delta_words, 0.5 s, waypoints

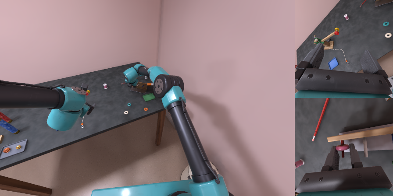R -129 643 791, -5 88 48, 93 22 -30, 29. L -326 439 408, -17 50 85, 77 61 -21, 94. Camera 703, 0 71 70, 100 0 0

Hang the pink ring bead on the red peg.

R right 3 down 4 away 8 tipaway 0 close 29 L right 0
